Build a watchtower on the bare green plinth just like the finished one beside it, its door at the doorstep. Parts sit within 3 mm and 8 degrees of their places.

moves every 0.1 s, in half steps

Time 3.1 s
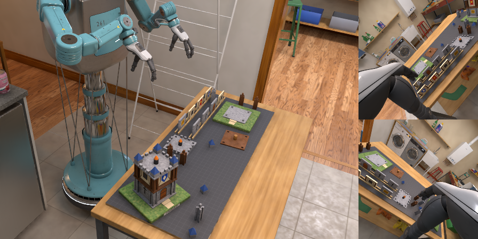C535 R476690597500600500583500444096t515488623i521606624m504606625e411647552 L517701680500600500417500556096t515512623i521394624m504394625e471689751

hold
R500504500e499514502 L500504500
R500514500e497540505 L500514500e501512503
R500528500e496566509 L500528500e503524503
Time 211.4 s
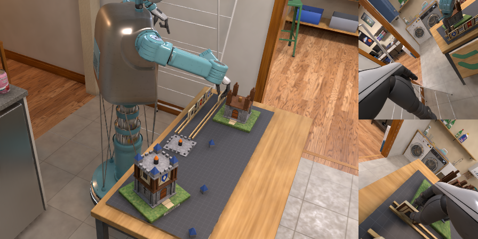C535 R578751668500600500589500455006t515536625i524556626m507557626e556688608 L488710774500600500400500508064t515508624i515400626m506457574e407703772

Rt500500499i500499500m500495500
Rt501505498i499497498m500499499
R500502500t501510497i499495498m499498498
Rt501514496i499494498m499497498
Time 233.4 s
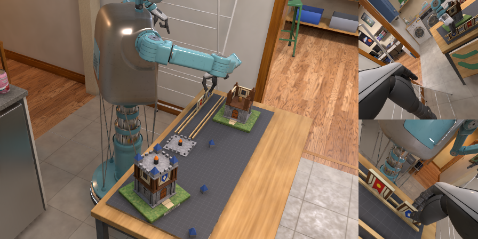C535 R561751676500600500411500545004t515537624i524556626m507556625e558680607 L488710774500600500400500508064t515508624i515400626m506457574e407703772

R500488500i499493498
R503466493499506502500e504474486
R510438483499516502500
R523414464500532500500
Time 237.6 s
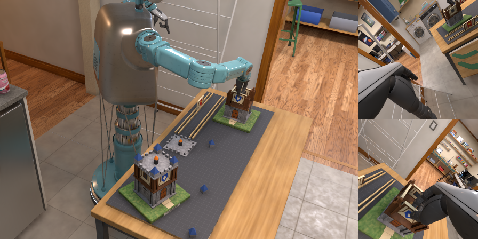C535 R591724623498600503551499586004t515537625i524555626m507556625e534661549 L488710774500600500400500508064t515508624i515400626m506457574e407703772

R500518500e505500504
R500506500
hold
hold
Rt501505499i499496499m500498499
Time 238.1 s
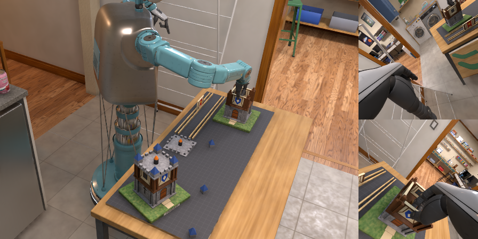C535 R591726623498600503551498586004t515537625i524555626m507556625e534661549 L488710774500600500400500508064t515508624i515400626m506457574e407703772

Rt499500500i500500501m500499500
Rt500499500i500501500m500501500
Rt500499500i500502500m500502500
Rt500498500i500503499m500503500
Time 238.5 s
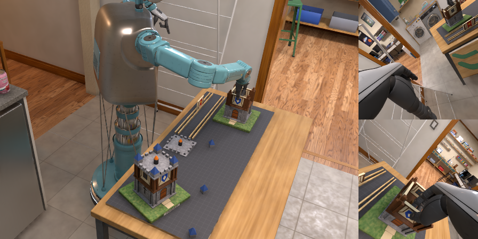C535 R591727623498600503551499586007t515535625i524557626m507558625e534661549 L488710774500600500400500508064t515508624i515400626m506457574e407703772

Rt500498500i500503500m500503500
Rt500493500i500508500m500507500
Rt500495500
R500500500
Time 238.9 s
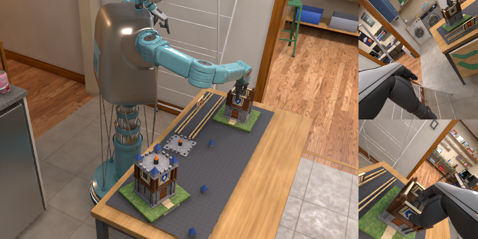C535 R591727623498600503551499586020t515530625i524564626m507565625e534661549 L488710774500600500400500508064t515508624i515400626m506457574e407703772

hold
hold
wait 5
R497496501498500499500
R496490505495496496500
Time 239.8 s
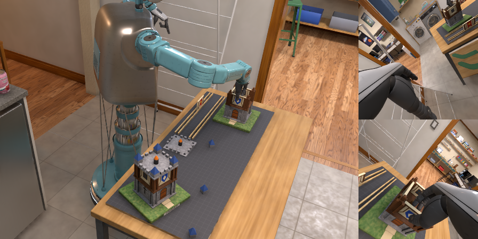C535 R591726623498600502551499586021t515529625i524565626m507565625e534661549 L488710774500600500400500508064t515508624i515400626m506457574e407703772

R487472509495488496500
R477450516497476497500
R466444522498462499500
R455456530500450500500
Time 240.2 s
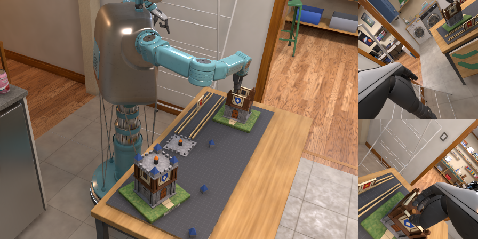C535 R586717626501600500531500595021t515529625i524565626m507565625e534660549 L488710774500600500400500508064t515508624i515400626m506457574e407703772

R448476536501444503500
R446494535499442502500
R446512535500442500500e524498524
R448532536500442500500
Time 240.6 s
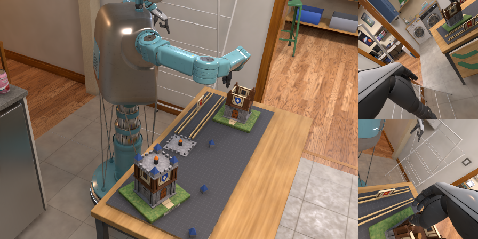C535 R574717634501600500489500599021t515529625i524565626m507565625e538659553 L488710774500600500400500508064t515508624i515400626m506457574e407703772

R448546536500442500500
R446556535499442502500
R446558535501442503500
R448560536502444501500e537520553
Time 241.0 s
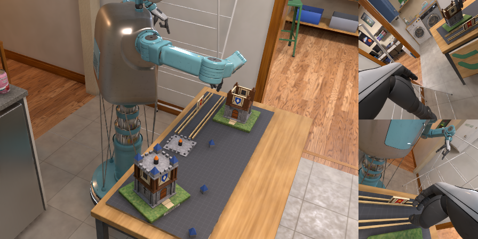C535 R563728642499600500449500586021t515529625i524565626m507565625e545663561 L488710774500600500400500507064t515508624i515400626m506457574e407703772

R448560536500442500500
R446560535500440500500
R447558533500444500500
R453552529500450500500
